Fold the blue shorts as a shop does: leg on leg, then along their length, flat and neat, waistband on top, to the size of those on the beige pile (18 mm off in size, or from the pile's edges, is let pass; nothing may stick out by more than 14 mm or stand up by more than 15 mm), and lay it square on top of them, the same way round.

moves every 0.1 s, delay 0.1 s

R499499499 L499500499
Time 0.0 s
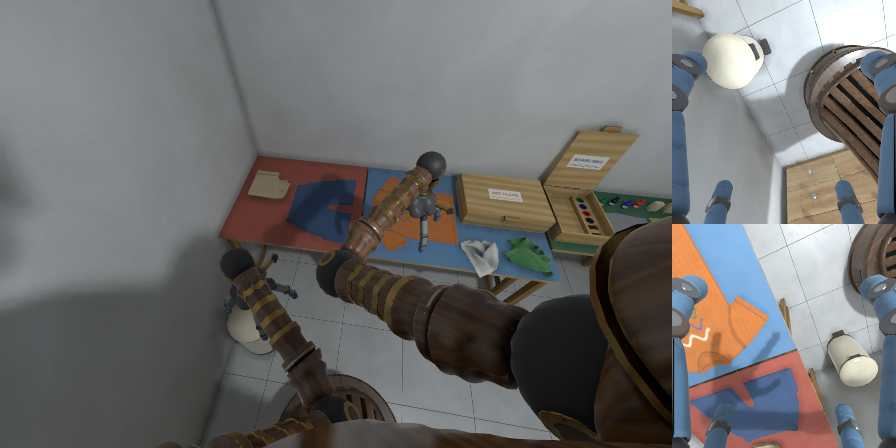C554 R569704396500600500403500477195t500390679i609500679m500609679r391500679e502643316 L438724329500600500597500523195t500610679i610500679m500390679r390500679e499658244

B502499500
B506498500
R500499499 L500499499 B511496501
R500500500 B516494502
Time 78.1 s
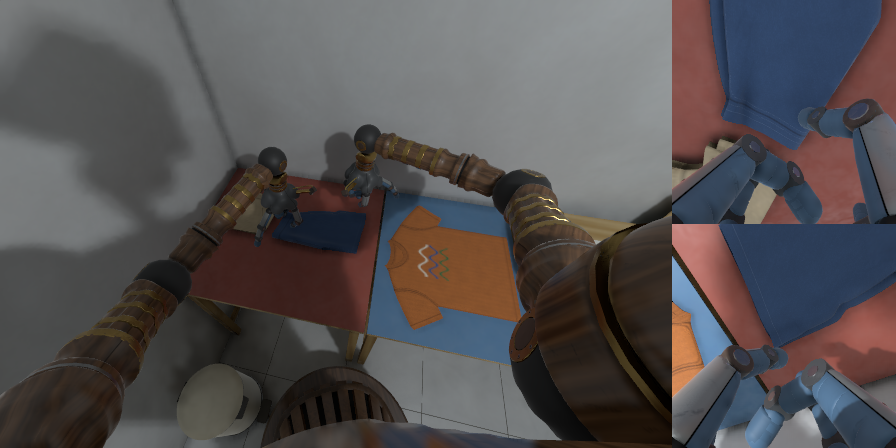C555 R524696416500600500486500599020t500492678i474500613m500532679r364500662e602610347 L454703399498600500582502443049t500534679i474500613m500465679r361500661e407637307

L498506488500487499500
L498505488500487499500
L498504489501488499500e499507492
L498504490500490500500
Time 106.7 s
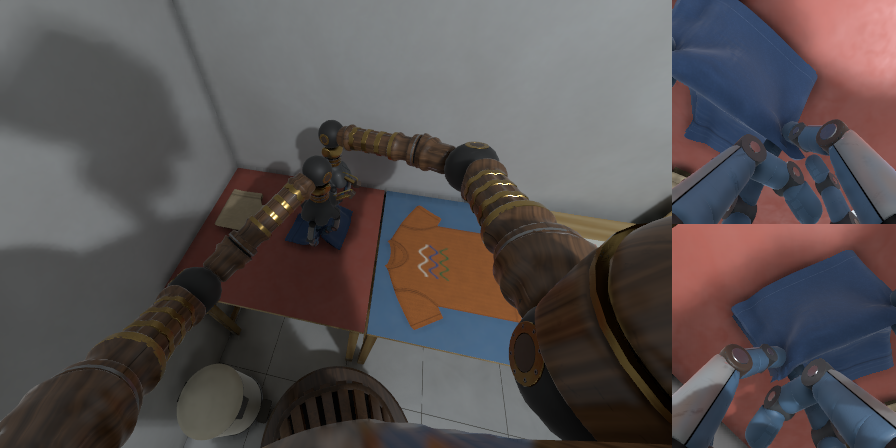C555 R498697418501599489400500494005t500490678i474500613m501515679r359500660e575602359 L488698385500600500592500460005t500511679i474500613m502486679r450500679e422644305

R499482499 L498483499
R499482499e498490504 L499482499
R498481499e497489504 L498481499
R498479500e497490503 L498480499
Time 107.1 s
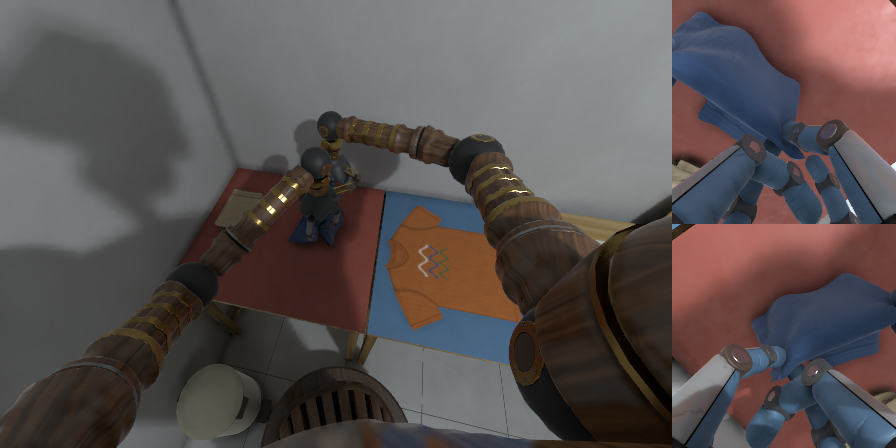C555 R497690418501599489400500494005t500490678i474500613m501515679r359500660e576598360 L488690385500600500592500460005t500511679i474500613m502486679r450500679e421641307

R498478500e497491503 L497478499
R497478499e497491503 L496478499
R496476500500501501500e499491503 L495476500500501501500e493485512
R495475501501502502500e501491502 L493475501500503503500e487477516
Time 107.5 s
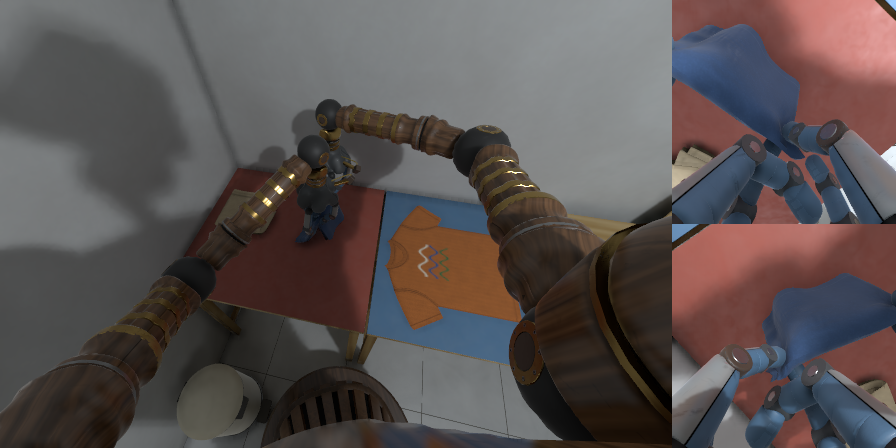C555 R496681418500599489400500494005t500490678i474500613m501515679r359500660e577594361 L486681385500600500592500460005t500511679i474500613m502486679r450500679e420639309

R494475500501503503500e502493501 L490475502501504504500e485474517
R493475500501504504500e503494501 L488476503501504504500e483473515
R493478501501505504500e502495501 L486478503501505503500e483473514
R492482502501506504500e500497501 L485482504501506503500e482473512
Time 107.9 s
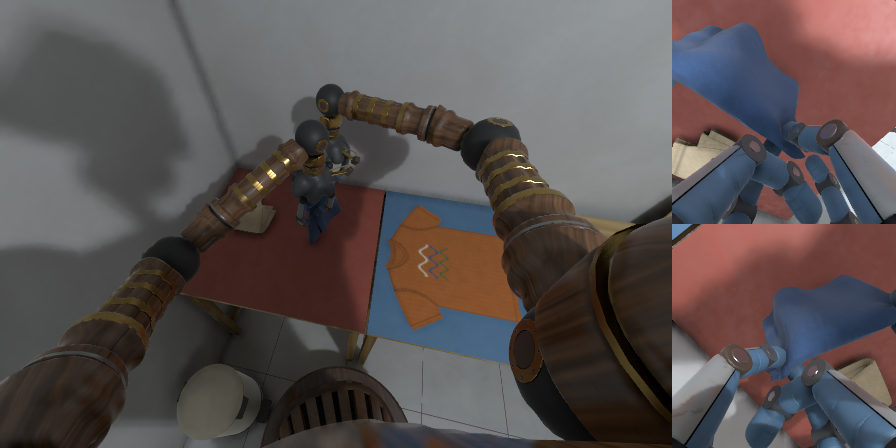C555 R494670419495599491400495499005t500491678i474500613m501515680r359500660e580590361 L482670387494600503589506455005t500511679i474500613m501486679r450500679e413629316

R492486502501508504500 L483486505501507503500e481473511
R491489502501509503500 L481489506501508503500e480472509
R491491502502511503500 L479490508501511503500e479471508
R490491503502513503500 L476490510501513503500e479472506
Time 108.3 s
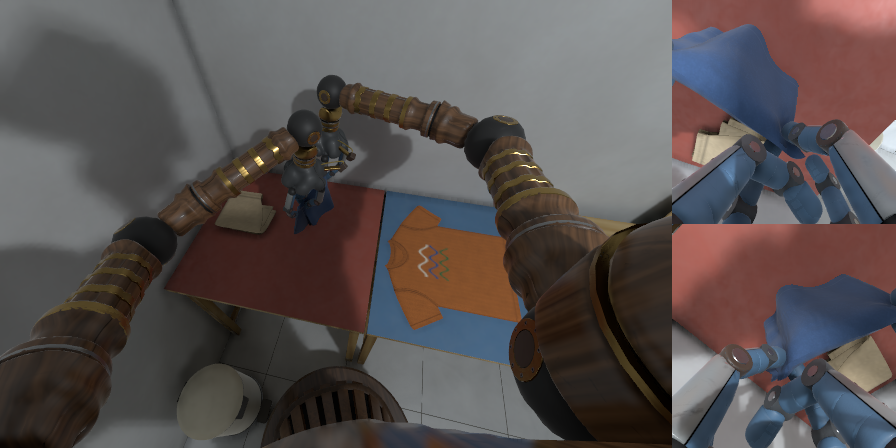C555 R490665421489599494401489512005t500491678i474500613m502515680r359500660e581589361 L474665390489599506582512444005t500511679i474500613m501486679r450500679e404617320

R490492503502514503500 L474492512501514502500e481478503
R489492503502515503500 L474493514501515502500
R489494502502516503500 L474494514502516502500
R489495502502515502500 L474494515502516502500
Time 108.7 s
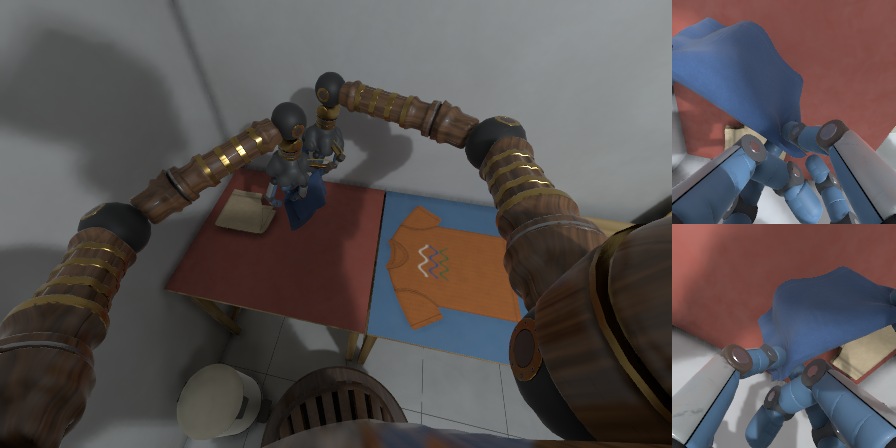C555 R486662423484599500407484533005t500491678i474500613m502515680r359500660e582589361 L464662396487599510567516428005t500511679i474500613m500486679r450500679e395607321

R488496502502514502500 L475495515502514502500
R487496503503514502500 L476496515503513502500
R488497502503513502500e492500502 L477498515503513502500e487491497
R488497502503512502500e491499502 L479498514502512502500e488491497
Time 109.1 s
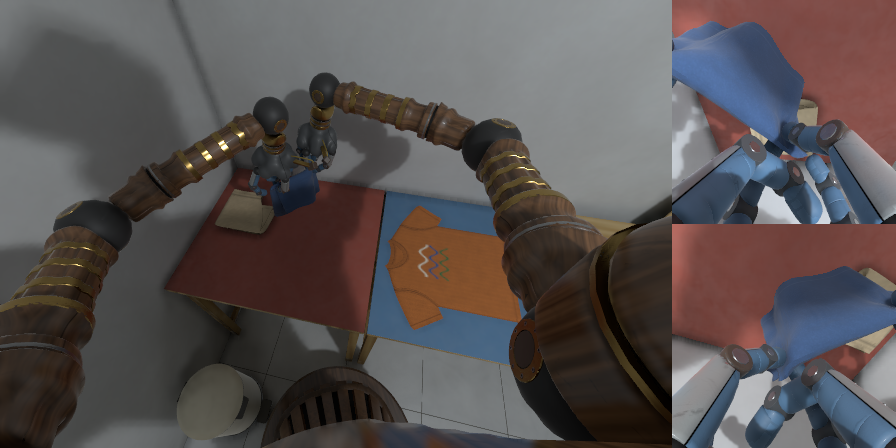C555 R480660425481598507417480552005t500491678i474500613m503515680r359500660e581590361 L453661404487598516549520415005t500511679i474500613m500486679r450500679e389604320

R489498503502511502500 L480497514502511501500e490493497
R489498503502511501500 L481498514503511501500e491494497
R488498503502511501500 L482499514503511501500e493497497
R488498503503510501500 L482498514502510501500e496502496
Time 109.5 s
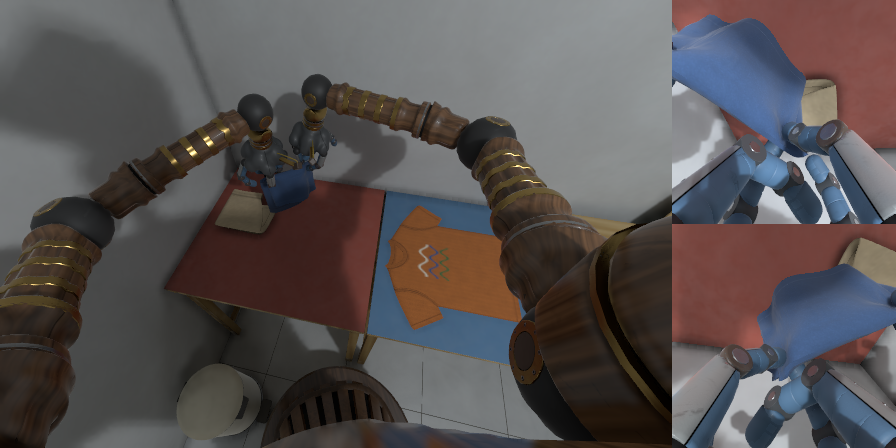C555 R475660427481597514428477565005t500491678i474500613m503515680r359500660e578589362 L444660411489597522533524409005t500511679i474500613m499486679r450500679e383600318

R489499503503510501500 L483498513502509501500e497502497
R489499503502509501500 L485498513502509501500
R489499503502508501500 L485499513502509501500
R490498503502508500500 L486498512503508500500
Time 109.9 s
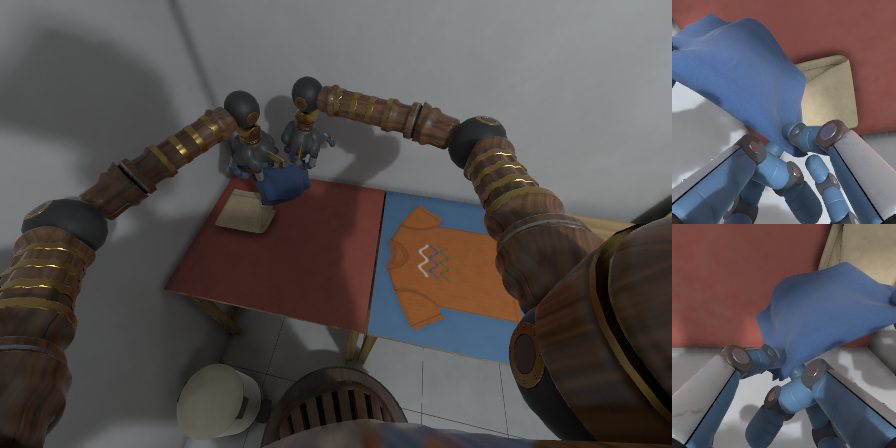C555 R470660429482597519438474574004t500491678i474500613m503515680r359500660e574590363 L438660418491596525519527405005t500511679i474500613m499486679r450500679e381600317

R491498502502508500500 L487498511502507500500
R491498502502507500500 L489498510502507501500
R493499502502506501500 L490499509502506501500
R494499502501505501500 L491499508502505500500
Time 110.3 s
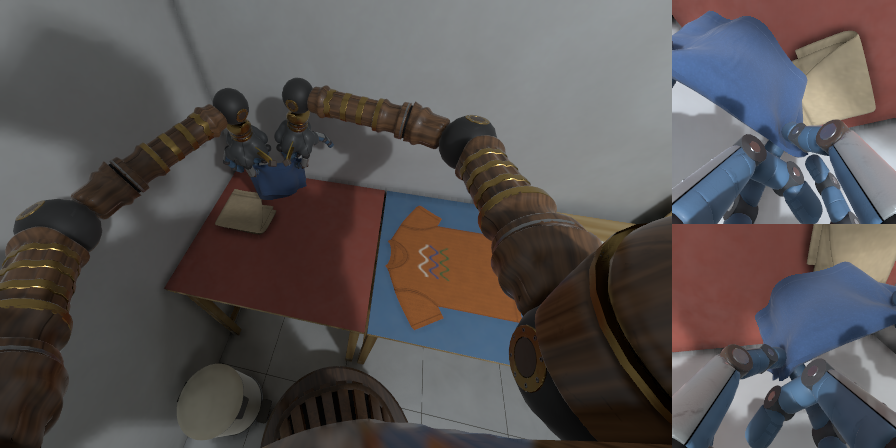C555 R466659431485596524447472580004t500491678i474500613m503515680r359500660e569590363 L432660424494596529508529405005t500511679i474500613m499486679r450500679e379599316

R496499500501503500500 L495498504501503500500
L498499500
hold
hold
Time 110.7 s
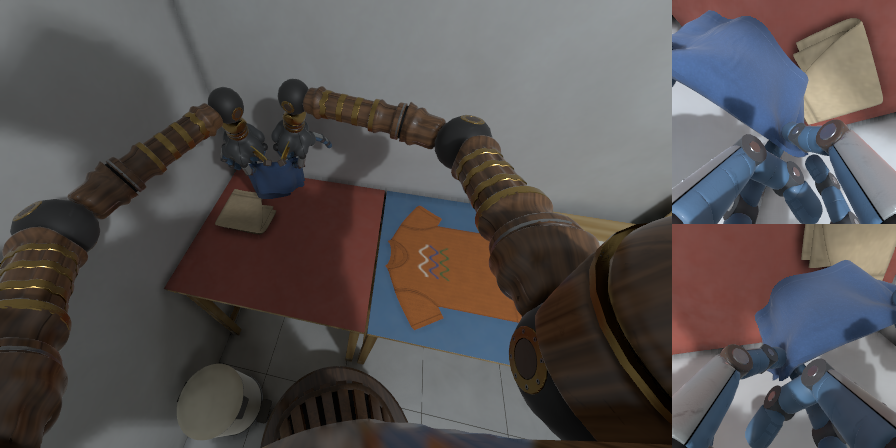C555 R464660431485596525451471582004t500491678i474500613m503515680r359500660e567590364 L430660425495595530504530405005t500511679i474500613m499486679r450500679e379598315

hold
hold
hold
hold
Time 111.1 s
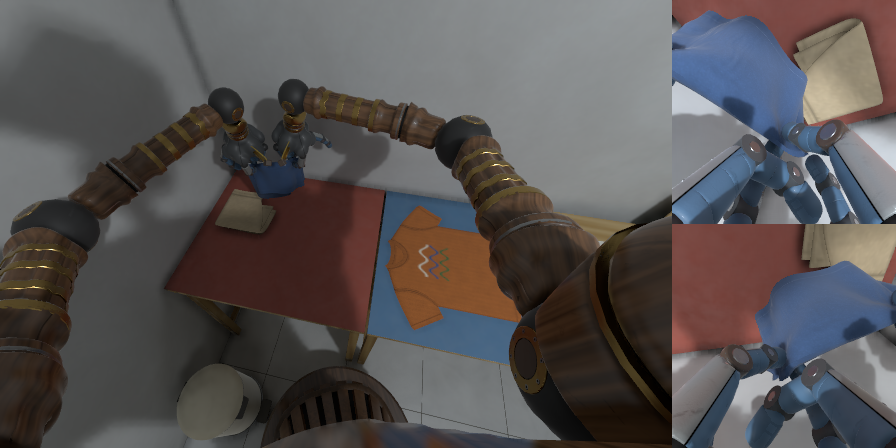C555 R464660431485596525450471582004t500491678i474500613m503515680r359500660e567590364 L430660425495595530504530405005t500511679i474500613m499486679r450500679e379598315

hold
hold
hold
hold
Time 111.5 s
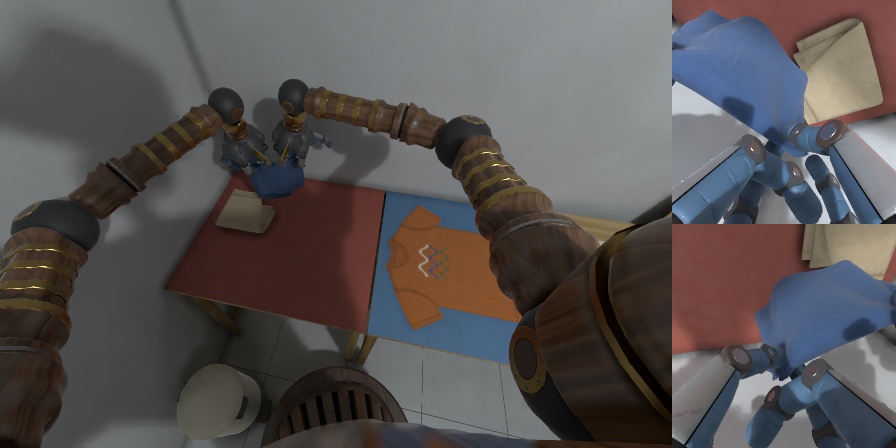C555 R464660431485596525450471582004t500491678i474500613m503515680r359500660e567590364 L430660425495595530504530405005t500511679i474500613m499486679r450500679e379598315

hold
hold
hold
hold
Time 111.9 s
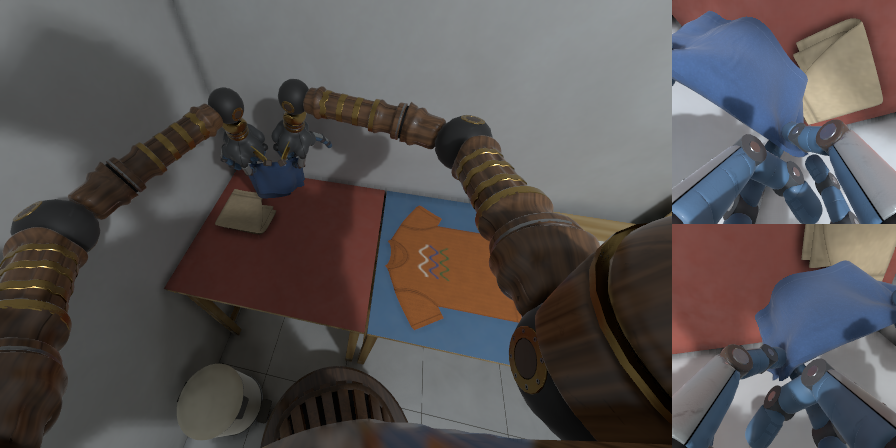C555 R464660431485596525450471582004t500491678i474500613m503515680r359500660e567590364 L430660425495595530504530405005t500511679i474500613m499486679r450500679e379598315

hold
hold
hold
hold
hold
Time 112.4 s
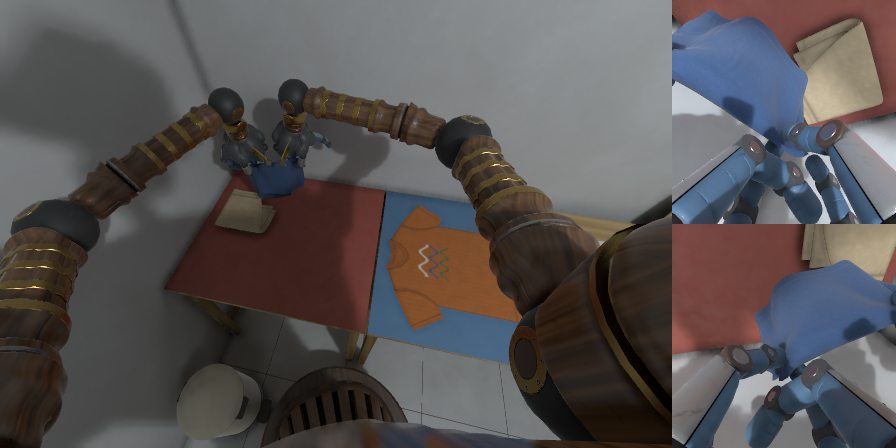C555 R464660431485596525450471582004t500491678i474500613m503515680r359500660e567590364 L430660425495595530504530405005t500511679i474500613m499486679r450500679e379598315

hold
hold
hold
hold
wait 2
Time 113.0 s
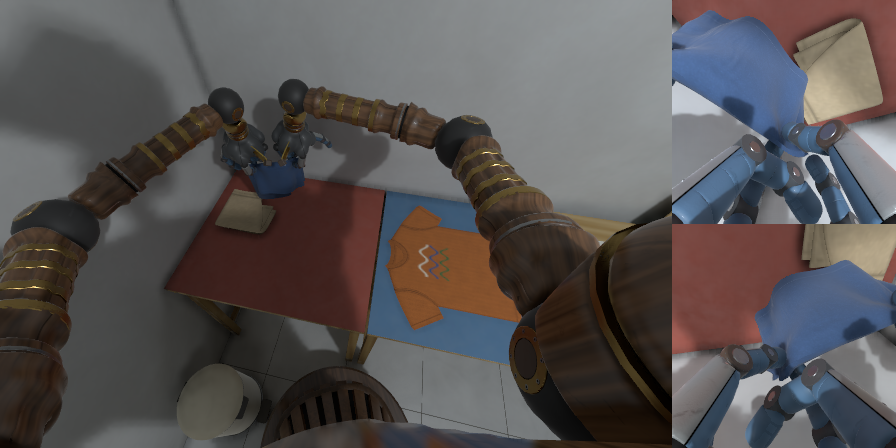C555 R464660431485596525450471582004t500491678i474500613m503515680r359500660e567590364 L430660425495595530504530405005t500511679i474500613m499486679r450500679e379598315

Le508513500
Le513523499
L501500499e515525498
Le516523499
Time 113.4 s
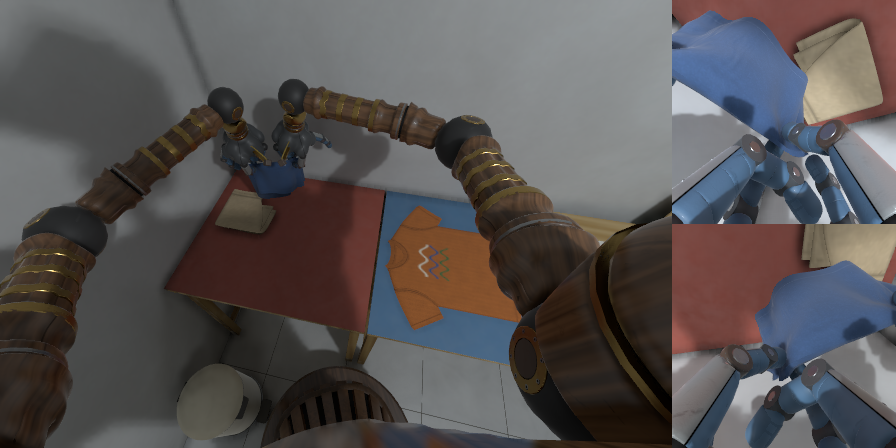C555 R464660431485596525450471582004t500491678i474500613m503515680r359500660e567590364 L430660425495595530504530405005t500511679i474500613m499486679r450500679e381604315

L501499499e516522499
Le515520499
Le511512500
Le508508500
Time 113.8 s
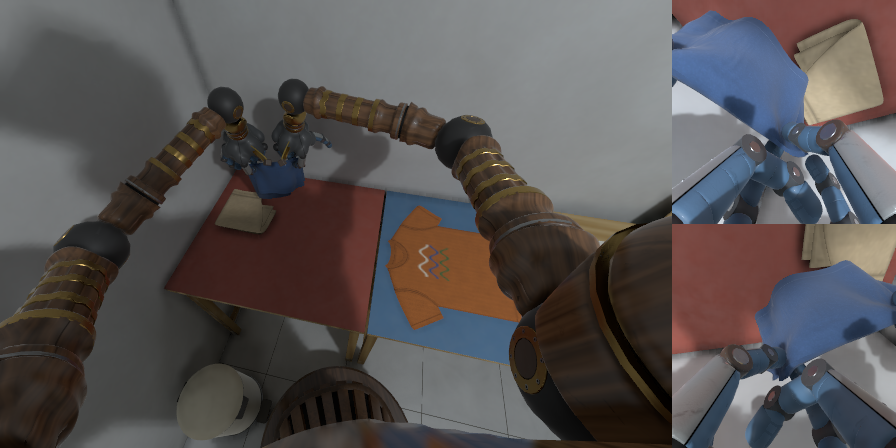C555 R464659431485596525450471582004t500491678i474500613m503515680r359500660e567590364 L430660426495595530504530405005t500511679i474500613m499486679r450500679e386612314

Le508507500
Le508507500
Le508507500
Le508508500
Le508508500
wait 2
R498499500500501500500 L498499501500501500500
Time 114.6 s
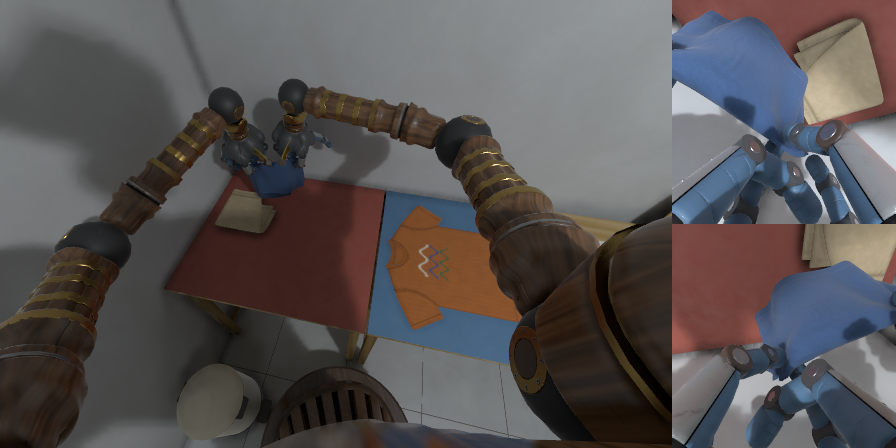C555 R464659431485596525450471582004t500491678i474500613m503515680r359500660e567590364 L430660426495595530504530405005t500511679i474500613m499486679r450500679e386612314

R495499502501503500500 L494499506501503500500
R492499505501504500500 L491499510502504500500
R490499506501505500500 L489499511502505500500
R489499506502506500500 L487499513502506501500
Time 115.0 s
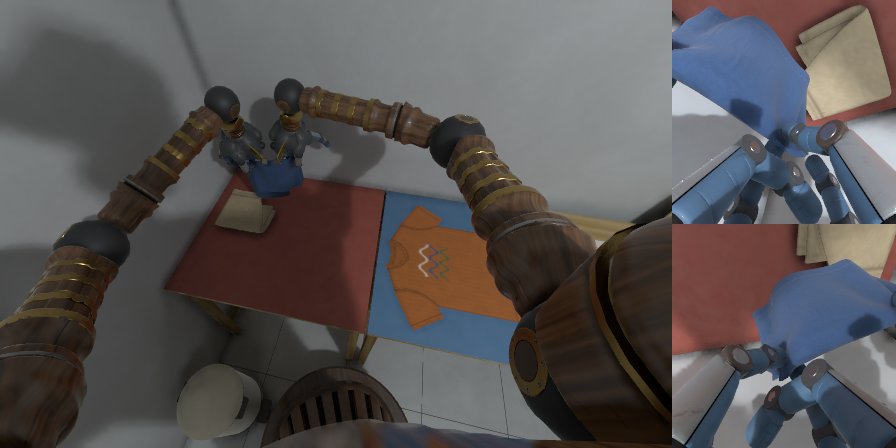C555 R462660433486595526454470584004t500491678i474500613m503515680r359500660e564590364 L428660429496595532500532405005t500511679i474500613m499486679r450500679e385611314

R488499507503507501500 L486499514502506501500
R486499507503506501500 L485499515503506500500
R486499508503506500500 L484499516503507500500
R484499508503507500500 L483499516503507500500
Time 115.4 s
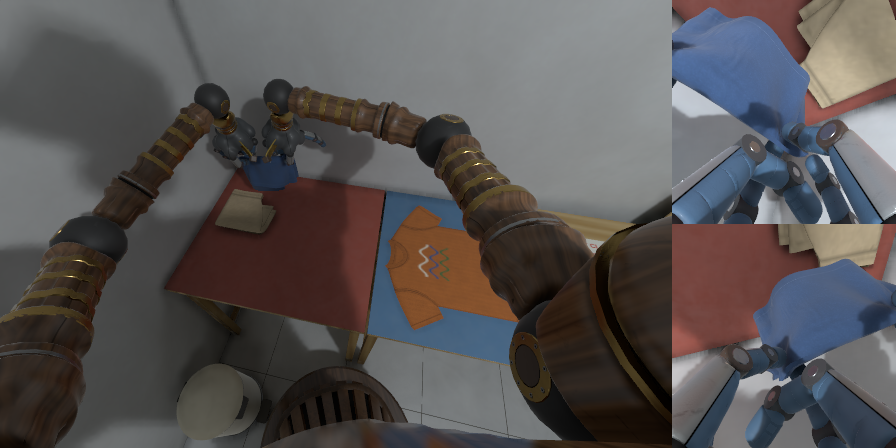C555 R456660437488594531463467587004t500491678i474500613m503515680r359500660e557589364 L421660436499594534491534407005t500511679i474500613m499486679r450500679e385609315

R483499508503507500500 L483499515503506500500
R483499508503506500500 L482500515504506500500e501492505
R483499508504506500500 L482500515504506500500
R483500507504506500500e469496497 L483499515504505500500
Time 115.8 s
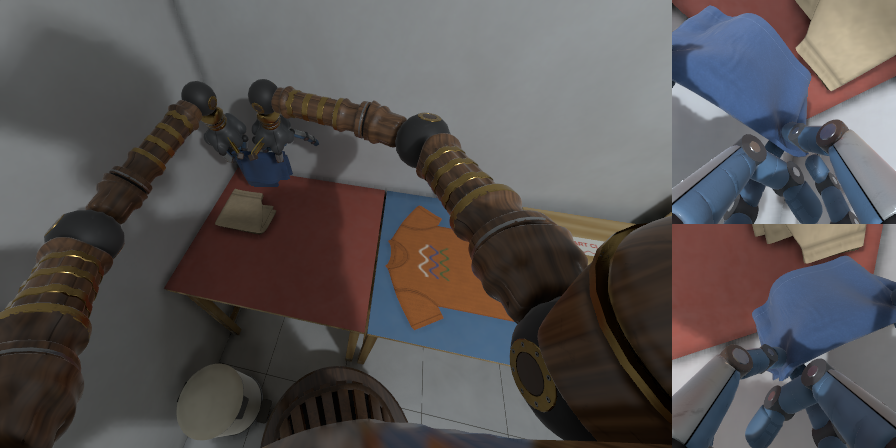C555 R448660442492593535471464589004t500491678i474500613m503515680r359500660e546589364 L414661444503592538481538409005t500511679i474500613m499486679r450500679e385606316

R483501507504505500500 L483500514503505500500
R484501507503505500500 L484501513503505500500
R485502506503505500500 L485502512504504500500
R486502506503504499500 L486501510504504500500
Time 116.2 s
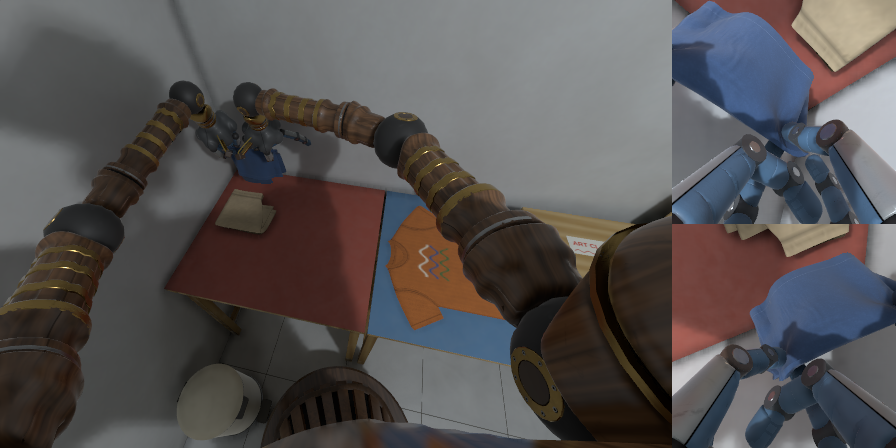C555 R441661446496592540479460589004t500491678i474500613m503515680r359500660e534587362 L407662451507591542475542413005t500511679i474500613m499486679r450500679e386604318

R487502505503503499500 L487501509503503500500
R488501504503503500500 L488501508503503500500
R490501503503502500500 L490501506
R494500501502501500500 L493500503502501500500
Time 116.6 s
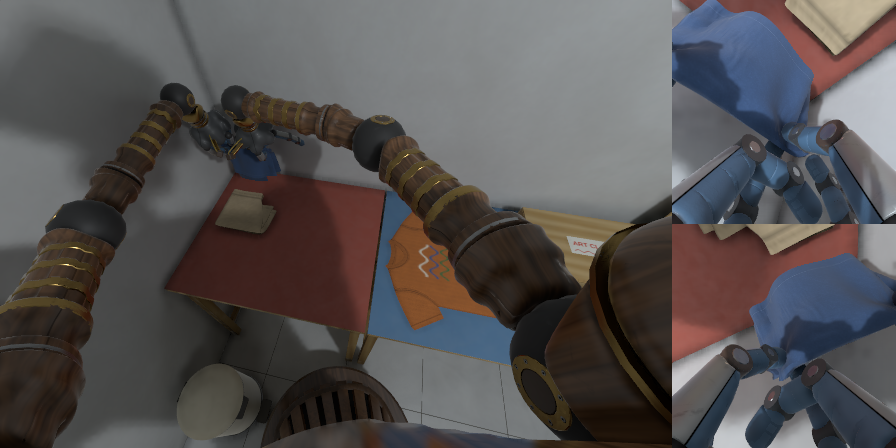C555 R434663448499590543483457589004t500491678i474500613m503515680r359500660e523587359 L401663456510589545471545416005t500511679i474500613m499486679r450500679e387603319

R499499500 L498499500
hold
hold
hold
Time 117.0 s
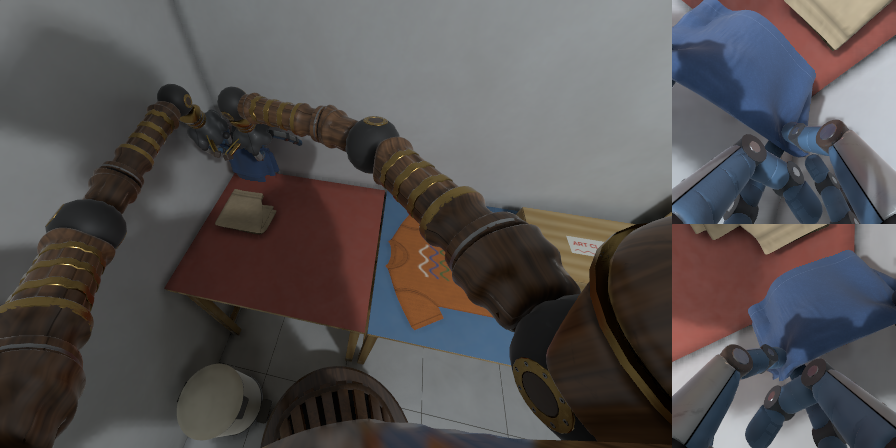C555 R433663449499590544483456588004t500491678i474500613m503515680r359500660e520587358 L399663457510588546470547417005t500511679i474500613m499486679r451500679e388602319

hold
hold
hold
hold
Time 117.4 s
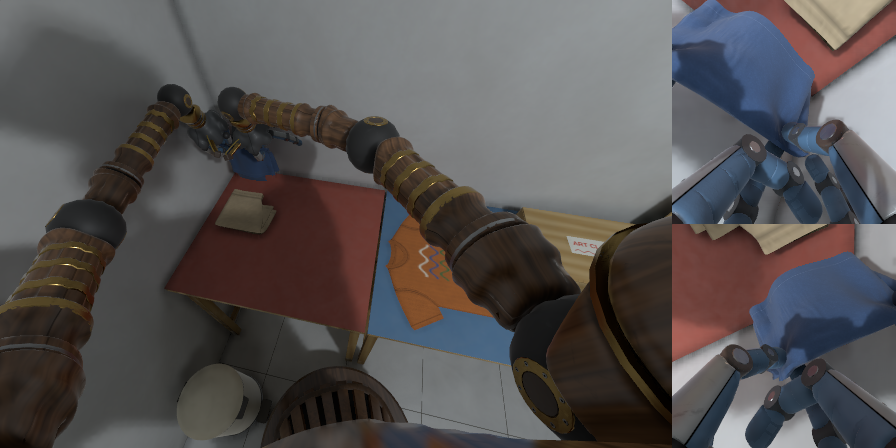C555 R433663449499590544483456588004t500491678i474500613m503515680r359500660e520587358 L399663457510588546470547417005t500511679i474500613m499486679r451500679e388602319

Lr499500500
hold
hold
hold
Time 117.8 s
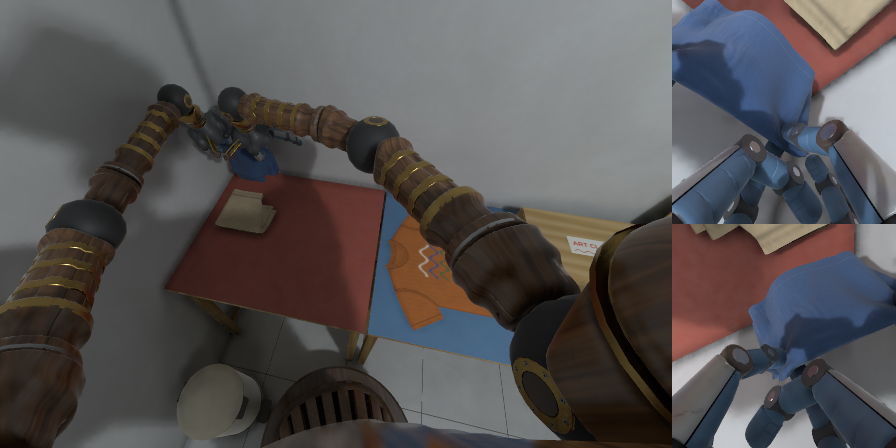C555 R433663449499590544483456588004t500491678i474500613m503515680r359500660e520587358 L399663457510588546470547417005t500511679i474500613m499486679r450500679e388602319

hold
hold
Lr499501499
hold
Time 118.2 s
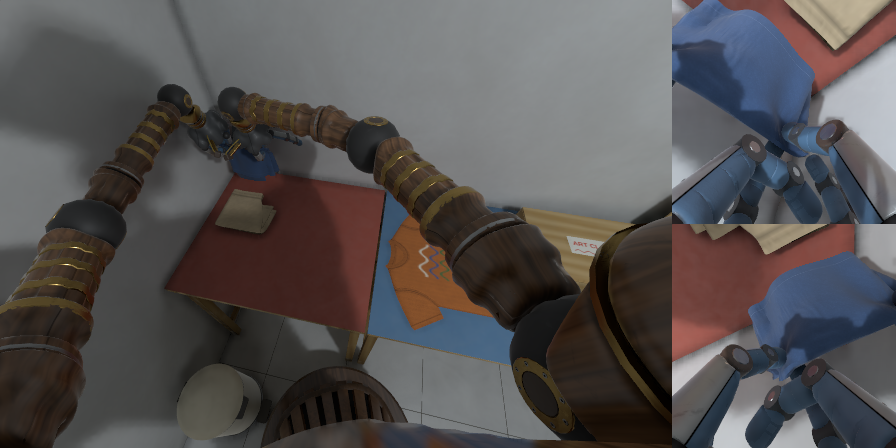C555 R433663449499590544483456588004t500491678i474500613m503515680r359500660e520587358 L399663457510588546470547417005t500511679i474500613m499486679r450500679e387602319

hold
R501502496501500500500 L500502496
R500505493502500500500 L500505494501500500500r498500501
R500508491502500500500 L499507492502500500500r498499502
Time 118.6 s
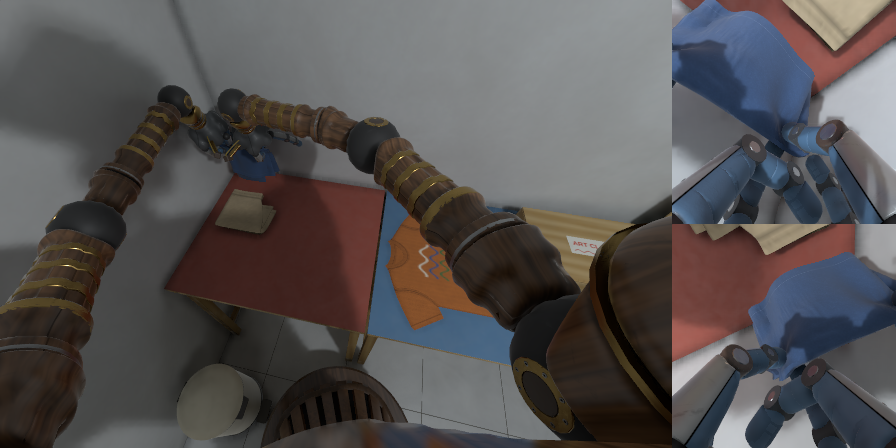C555 R433664448499589545483456588004t500491678i474500613m503515680r359500660e520587358 L399664456510588546470547417005t500511679i474500613m498486679r450501678e387603319

R500508491502500500500 L499508491502500500500
R500510490502500500500 L499510490502500499500r500499502
R500510490503500499500e496505498 L499510489503500499500r501500500
R500510489 L499511488503500499500r502500499e493513489
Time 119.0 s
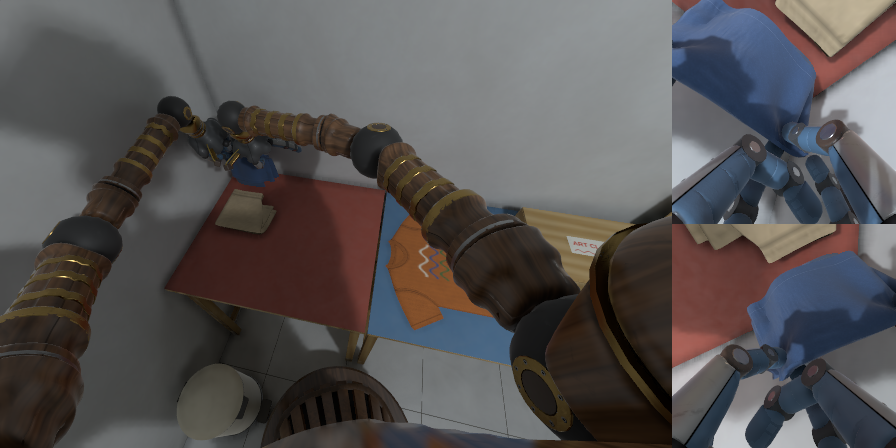C555 R432668445499588548483453586004t500491678i474500613m504515680r359500660e522591358 L399668453510587549470549418005t500510679i474500613m499486679r449499680e384608314

R499510488502500500500 L499511488503500499500r502501498
R500511488503500500500 L499512487503500500500
R500512487503500499500 L499512487503500500500
R500513486503500499500 L499513487503500499500r499500500
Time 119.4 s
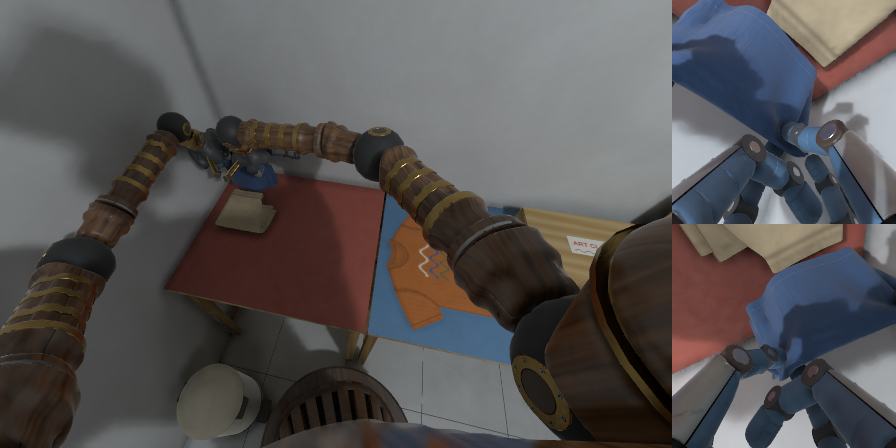C555 R431673441500586552482449584004t500491678i474500613m503515680r359500660e524593358 L398674448511584553471553421005t500510679i474500613m499486679r451500679e379615307

R499513486503500500500 L499513486503500499500
R499512486503500500500 L498513486503500499500
R499513486503500499500 L498512486503501499500
R498513485503500499500 L498512486503501500500
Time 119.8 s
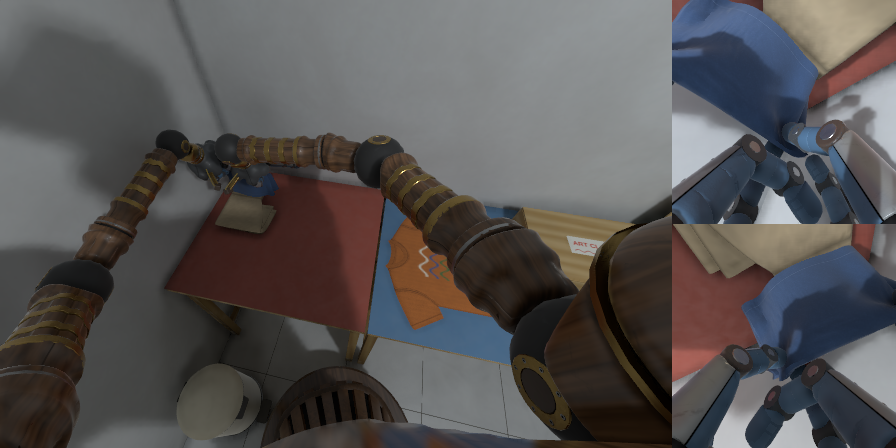C555 R430679435501583555482446582004t500491678i474500613m503515680r359500660e525597357 L397680443512582556472557423005t500510679i474500613m499486679r451500679e377624299

R498512485504500500500e495508496 L498513485503500500500
R499512485504500500500e494506497 L499513485503500499500
R499512486503500499500 L498512486504500499500
R499511486502500499500 L498512486e499512484
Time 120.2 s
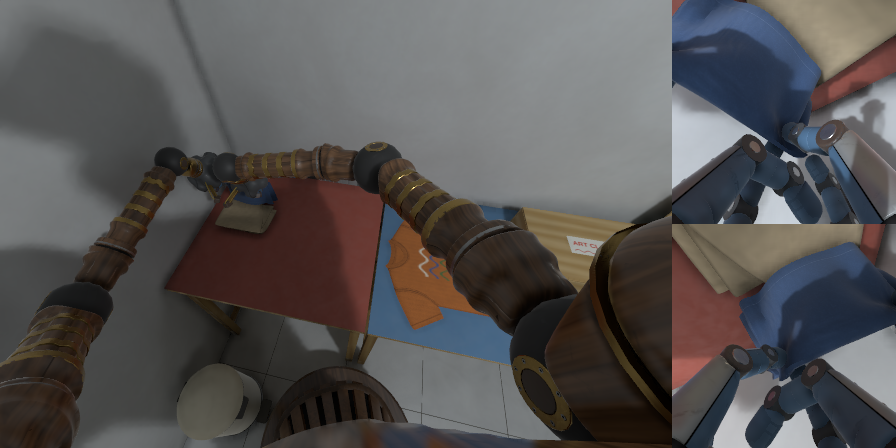C555 R429685429502580560481441579004t500491678i474500613m503515680r359500660e524600356 L395686437513579560472561426005t500510679i474500613m499486679r451500679e375631291

R499511485502500499500 L499511486503500500500e499511485
R499511486503500500500 L498510487503500500500
R499510487503500500500 L498510486503500499500
R499509487503500499500 L499508487503500499500
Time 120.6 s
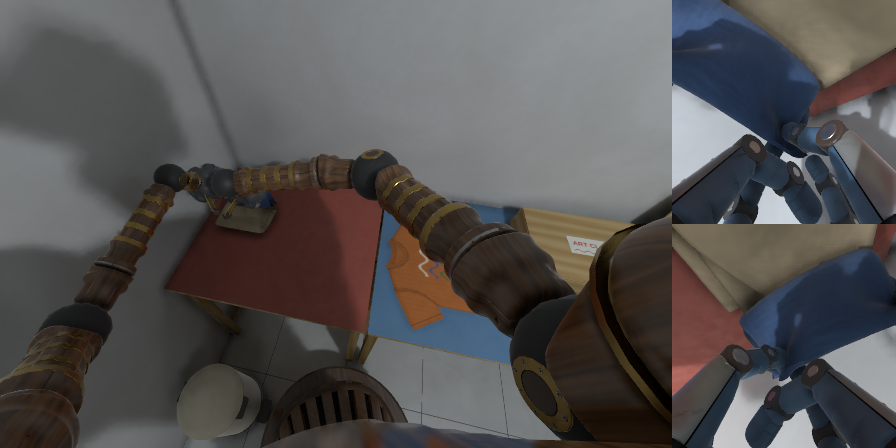C555 R428691424503578563481439577004t500492678i474500613m503515680r359500660e523604355 L394691431514576564472565429005t500510679i474500613m499486679r450500679e375638283

R499508487 L498509488
R499507489502500500500 L498508489502500500500
R500507491502501500500 L499507490502500500500
R500506491502501500500 L500506491502500500500
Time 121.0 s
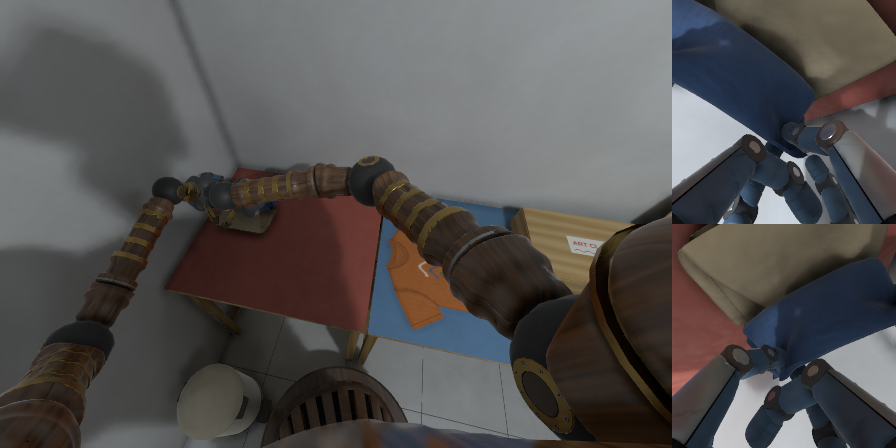C555 R427695419503576565480436575004t500492678i474500613m503515680r359500660e522607353 L393695426514574566473567431005t500510679i474500613m499486679r450500679e375643276

R500504492502500500500 L500504492502500500500
R500502494
R501500497 L501500498
hold
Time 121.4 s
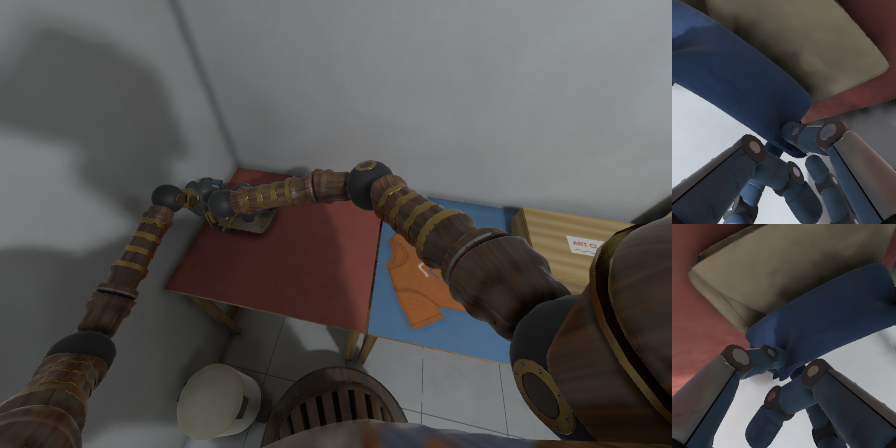C555 R426697417504574567480435573004t500492678i474500613m503515680r359500660e521609352 L393697424514572568473569433005t500510679i474500613m499486679r450500679e376646272

L501499499
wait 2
R502498500
R503499500 L502498499
hold
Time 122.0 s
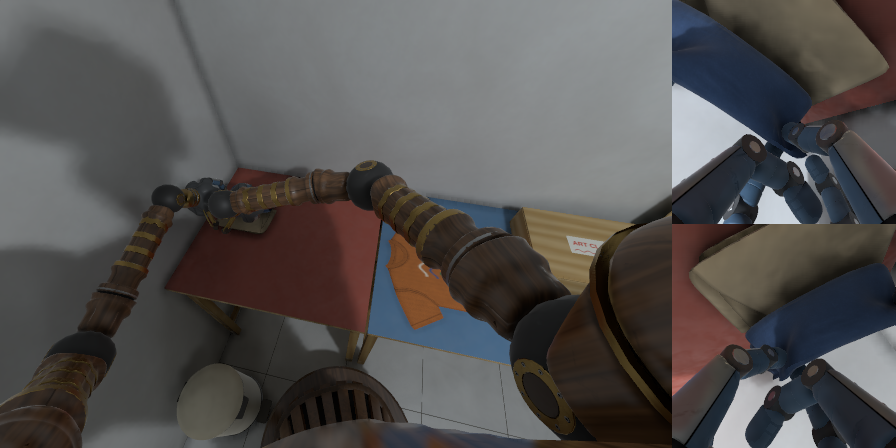C555 R426697417504574567480435573004t500492678i474500613m503515680r359500660e521609352 L393697424514572568473569432005t500510679i474500613m499486679r450500679e376646272

hold
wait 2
R501500497 L500501497
R501502494501500500500 L500503495501500500500
R500505492502500499500 L500504493502500499500
